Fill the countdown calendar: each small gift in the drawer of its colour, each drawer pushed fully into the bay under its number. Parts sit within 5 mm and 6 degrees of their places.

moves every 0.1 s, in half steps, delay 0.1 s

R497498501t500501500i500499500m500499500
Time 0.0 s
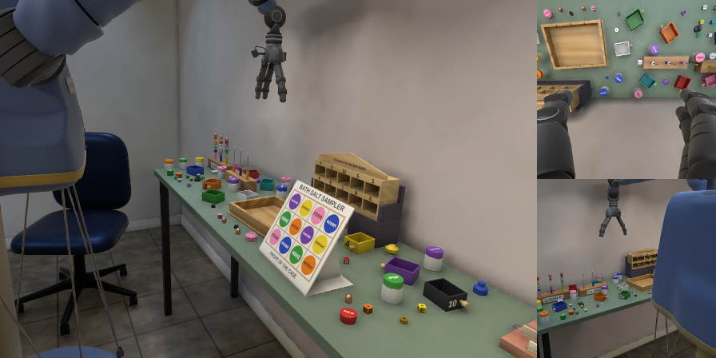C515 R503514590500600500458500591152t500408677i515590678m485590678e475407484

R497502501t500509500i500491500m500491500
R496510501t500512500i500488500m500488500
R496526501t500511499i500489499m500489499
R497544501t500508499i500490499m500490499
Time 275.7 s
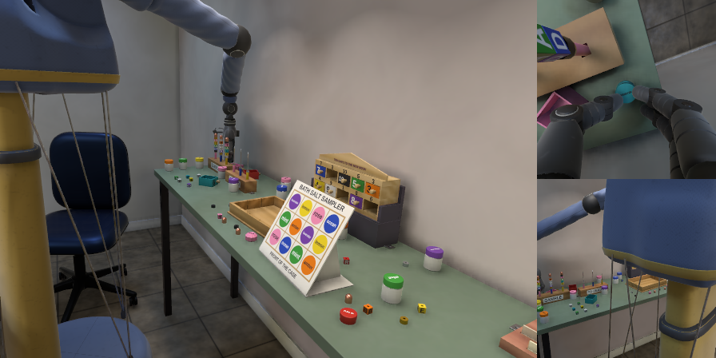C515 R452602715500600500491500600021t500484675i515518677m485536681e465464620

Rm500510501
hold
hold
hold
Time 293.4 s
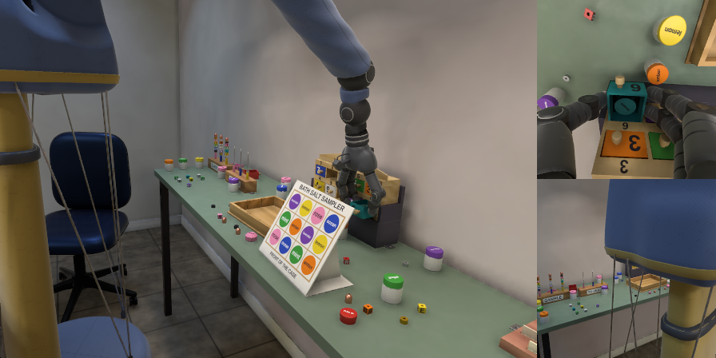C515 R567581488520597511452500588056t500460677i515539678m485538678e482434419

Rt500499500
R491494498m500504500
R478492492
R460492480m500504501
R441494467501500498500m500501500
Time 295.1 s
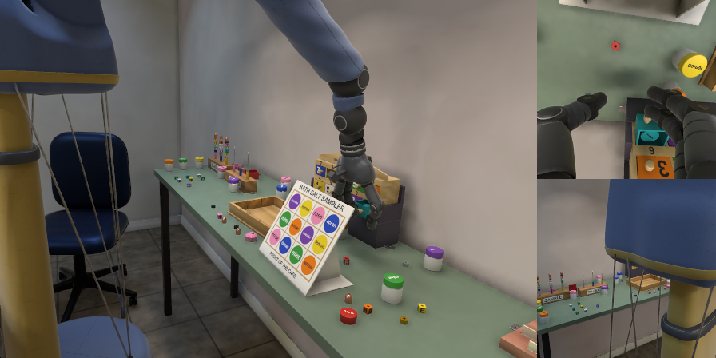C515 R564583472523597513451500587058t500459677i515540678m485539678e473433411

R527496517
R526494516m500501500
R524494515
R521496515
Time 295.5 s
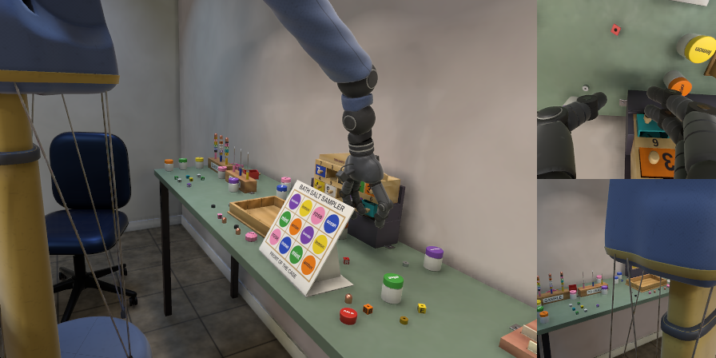C515 R570583475523597513451500587058t500459677i515540678m485540678e478434415

R514496511
hold
hold
hold
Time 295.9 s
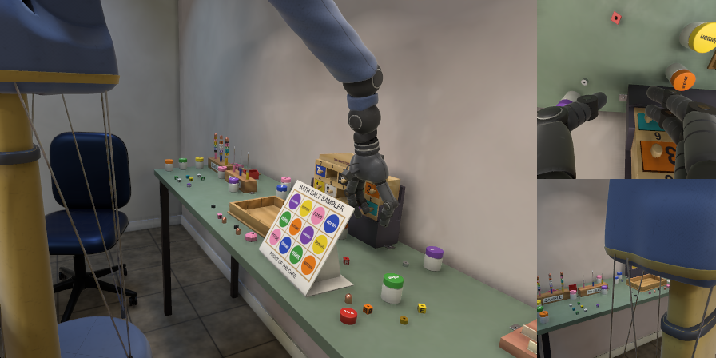C515 R572583476523597513451500587059t500459677i515540678m485541678e479434416

R491496505t500508500i500491500m500492500
R477494512t500512500i500488500m500488500
R457494527t500512500i500488500m500488500
R440494539500500503500t500512500i500488500m500488500
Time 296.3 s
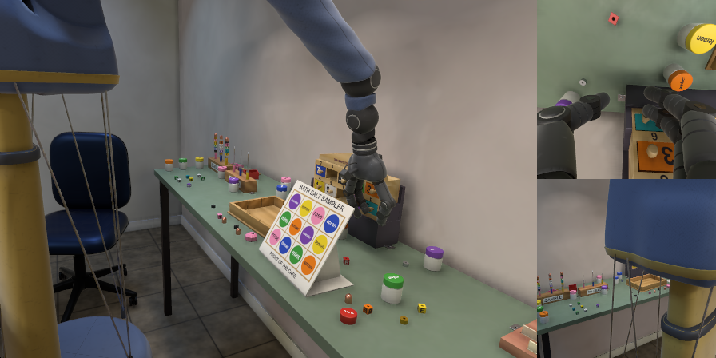C515 R568583479523596513451500587037t500470677i515529678m485530678e478434415

R434494549500502503500t500511500i500489500m500488500
R436494559500504503500t500505500i500495500m500495500
R437494577500504503500t500504500i500496500m500495500
R438494597500504503500t500503499i500498499m500498499
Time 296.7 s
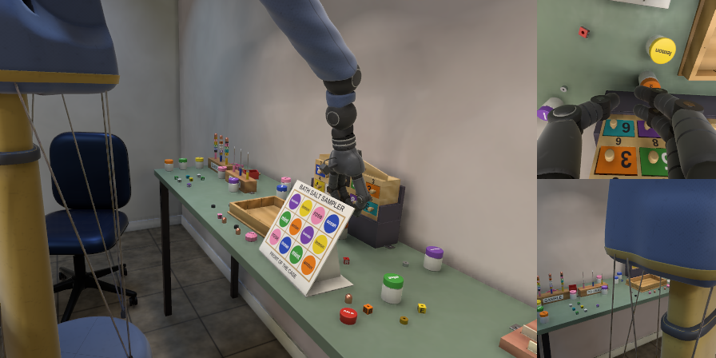C515 R555582492522597512453499588019t500479677i515520678m485521678e478433415

R437496611499506504500t500507497i500494498m500495498
R435498617499506504500t500502500i500498500m500499500
R434500619497504503500t500504499i500497499m500497500e559508567
R435500620499504502500t500506498i500495499m500495499e562504579
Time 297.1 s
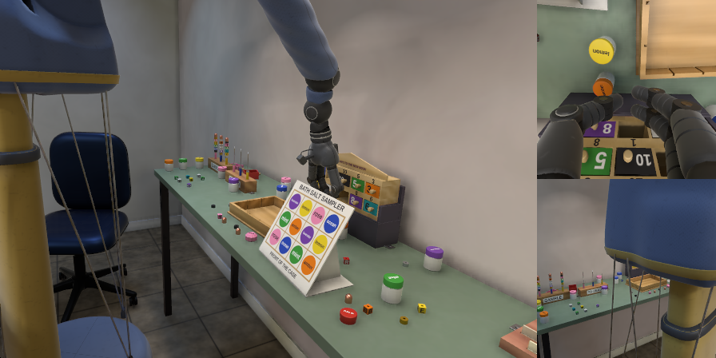C515 R542583515520597510457499590011t500484676i515516677m485518677e487435425

R436496631499502502500t500497501i500502501m500500501
R436498629
R440500624499502504500m500503501
R443500624499506504500
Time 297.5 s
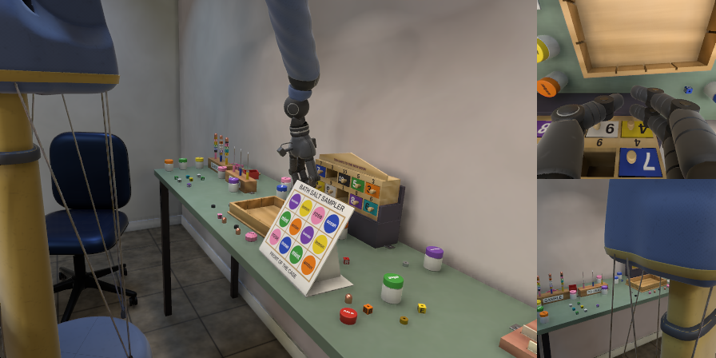C515 R529583543519598509458499591013t500482676i515517678m485517678e501437445

R446500626497510503500e561512628
R446500626496516505500e558512638
R449498629498520506500e549514639
R448502626498522506500e540520641
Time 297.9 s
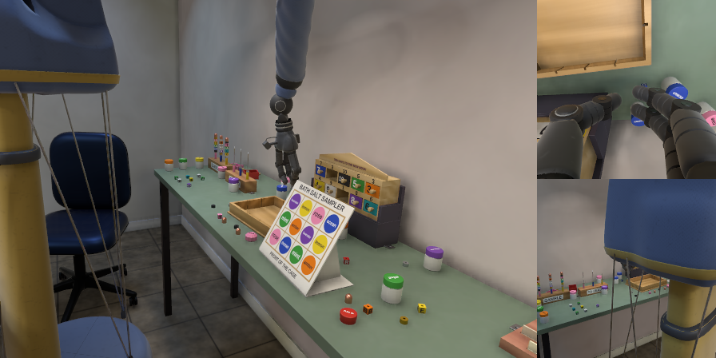C515 R518584570517598506468500595014t500481676i515518678m485518678e513440474

R450500627498520506500e532518640
R449500626498520506500e524516641
R448500626498518506500e515518639
R450500627499518507500e506520634
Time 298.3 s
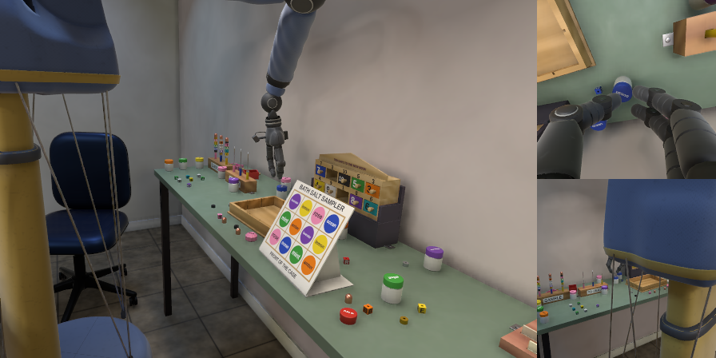C515 R509585594513599502481500598015t500481676i515518678m485518678e518443505

R449500626501518506500
R447500625499518504500
R447502625499518504500e486524628
R447502627502518504500e478524627
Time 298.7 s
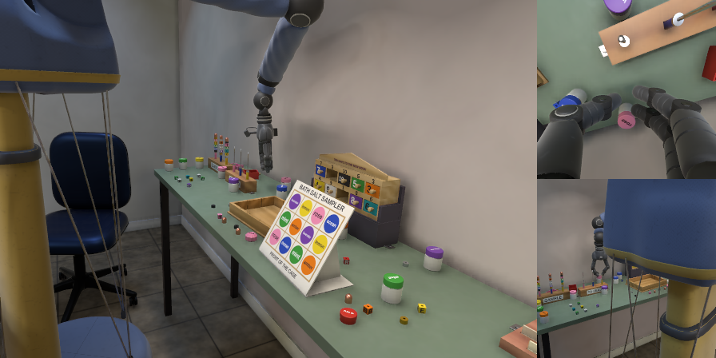C515 R497586624509600500496500600015t500481676i515518678m485518678e517448534

R446502626502518504500e474522621
R445502623500520503500
R445500623500520503500
R445502623500520503500
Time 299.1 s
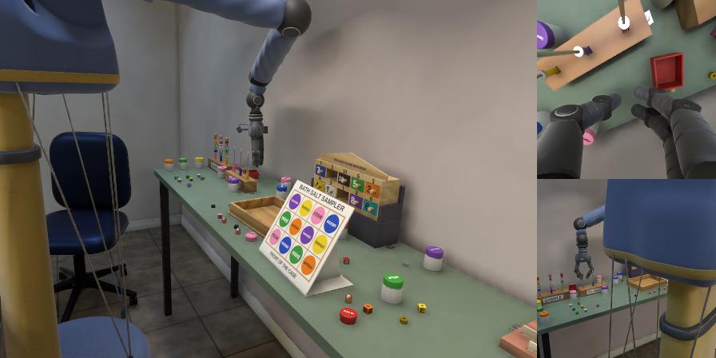C515 R488587648506600499509501600015t500481676i515518678m485518678e510453560

R446504626500518503500e447524615
R444506622502516501500e442522615
R445510621500514500500e432524618
R447514615498510499500e425526614
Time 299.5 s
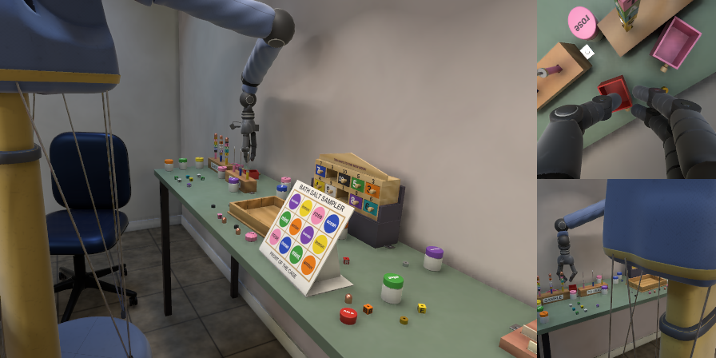C515 R475589677503600497523502597015t500481676i515518678m485518678e497458585

R458514598497506497500e426522600
R469512573498506496500e437516580
R478508546501514498500e458520548
R483504527504526501500e478522521
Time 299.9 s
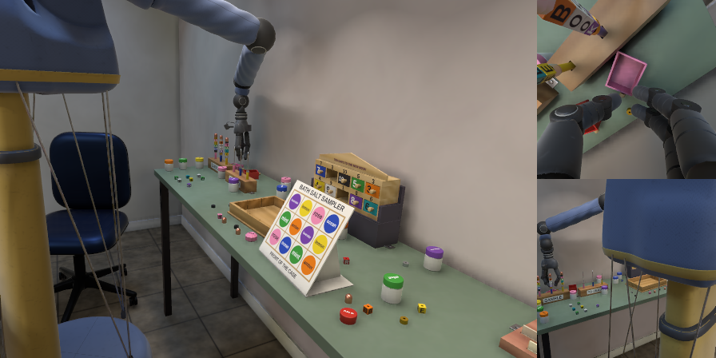C515 R468592693504600495528504596015t500481676i515518678m485518678e484462602

R486506514506536502500
R488508508509538502500
R490510502509530502500
R493510499506520502500
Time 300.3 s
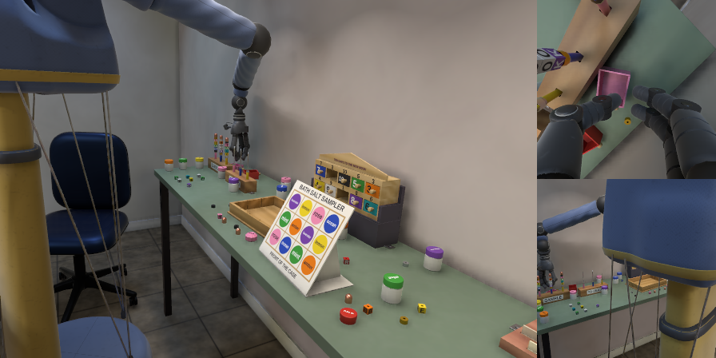C515 R466594696501600498551501586015t500481676i515518678m485518678e485467599

R494506498
hold
hold
hold
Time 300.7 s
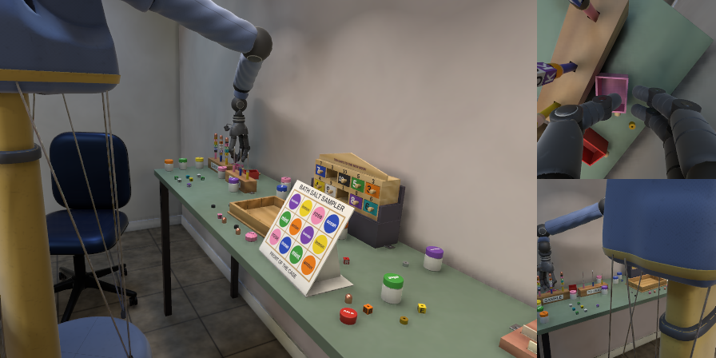C515 R465596696500600500556500583015t500481676i515518678m485518678e485468598

hold
R500500500500502500500
R502506501
R502516501
R499522502
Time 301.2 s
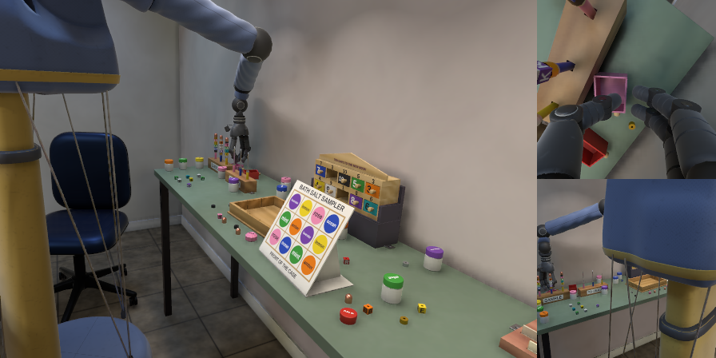C515 R466598696500600500557500582015t500481676i515518678m485518678e484469598

R496522499
R496518499
hold
R497500500
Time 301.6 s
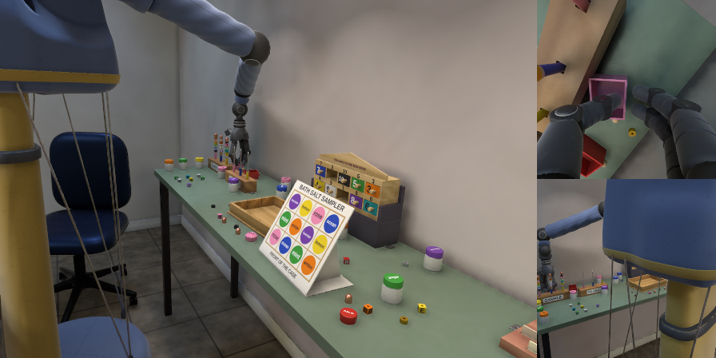C515 R466602696500600500557500582015t500481676i515518678m485518678e483472599

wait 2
Rt500504500i500495500m500496500
Rt500505500m500495500
R498498499t500505500i500494500m500495500
Rt500505500i500494500m500495500
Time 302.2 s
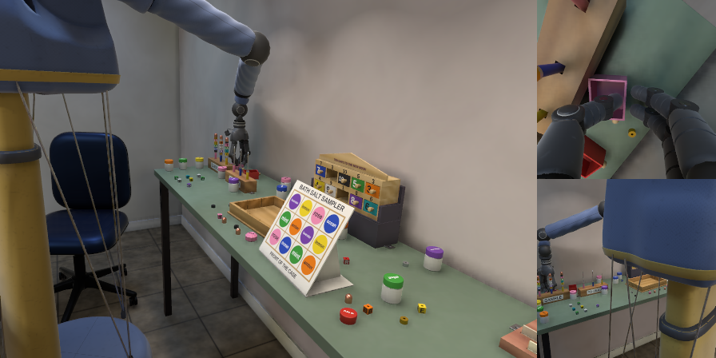C515 R466602696500600500557500582007t500485676i515514678m485514678e483472599

Rt500505500i500494500m500495500
Rt500505500i500495500m500495500
Rt500501500i500498499m500499500
Rt500506497i500495497m500496498
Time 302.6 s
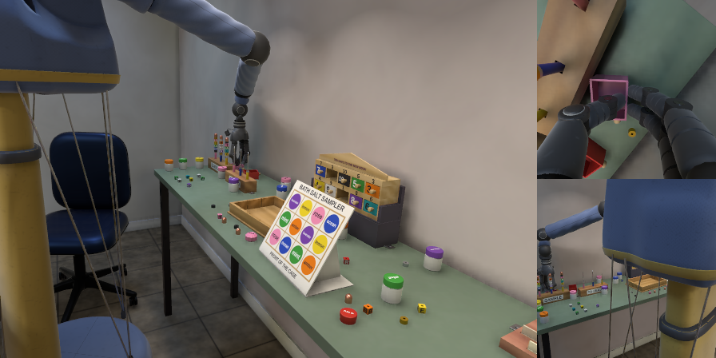C515 R466602696500600500557500582000t500488677i515510679m485511679e483472599

Rt500511494i500491495m500492496
Rt500514493i500489495m500490495
Rt500513494
Ri500489496m500490496
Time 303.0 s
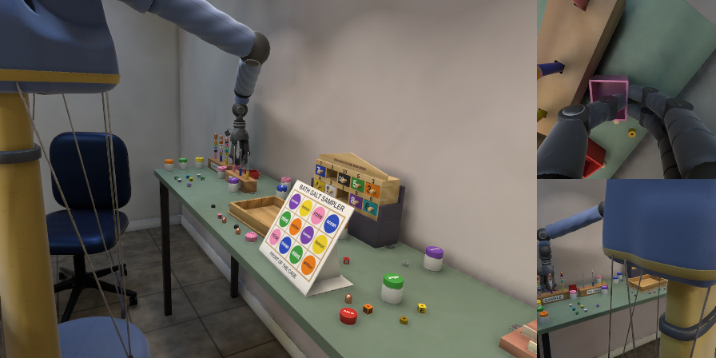C515 R466602696500600500557500582000t500489676i515509678m485510678e483472599

hold
hold
R501488498500498497500
R508478494498494496500
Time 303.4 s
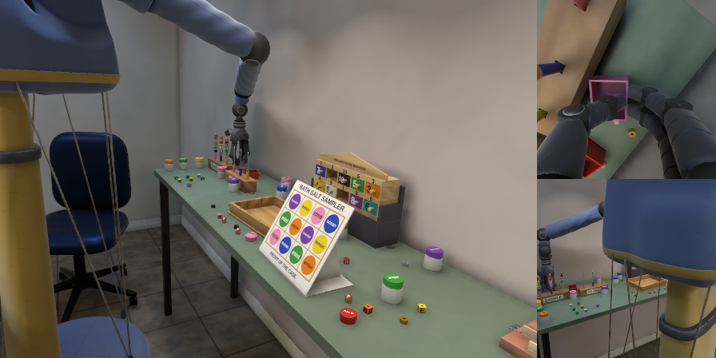C515 R467601696501600500556499583000t500489676i515509678m485510678e483471599

R519462480499488492500
R530452463499482489500e532456480
R538444444499478486500
R538444435497478487500
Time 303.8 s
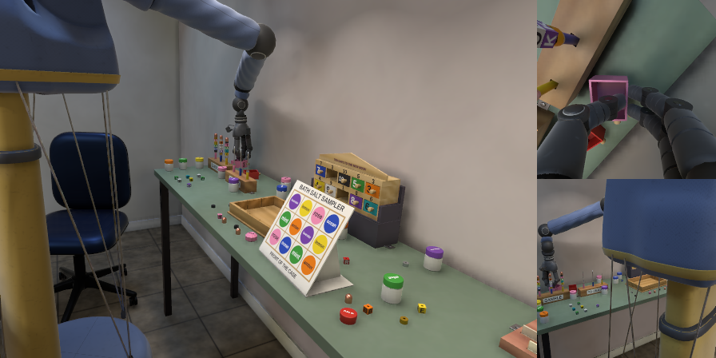C515 R474591687510600500544495590000t500489676i515509678m485510678e491462593

R529460436498484490500
R519474443497490495500
R514484439497498497500
R515488432497504503500e533490444
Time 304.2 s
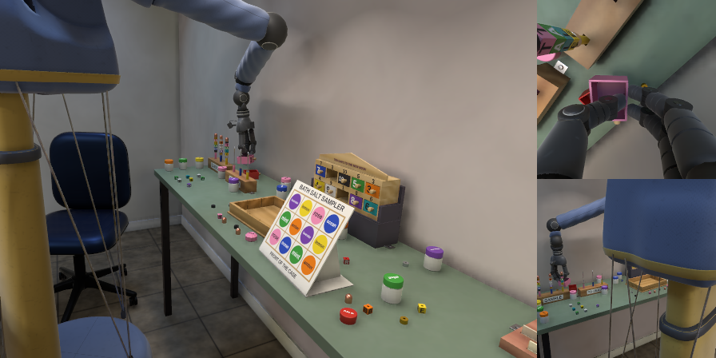C515 R478586676513599500538495592000t500489676i515509678m485510678e499457582

R530492413497508503500e540492426
R547492399497508503500e545492407
R556494388499508504500e546494393
R558492385499508504500e543490388
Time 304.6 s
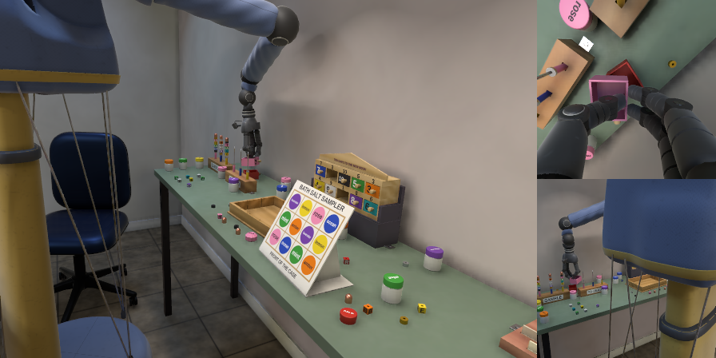C515 R487585655511599499543496590000t500489676i515509678m485510678e508455563

R555492382497510503500e537490385
R552490383497510503500e531492383
R546490380499510504500e526490379
R541492378499512504500e521488380
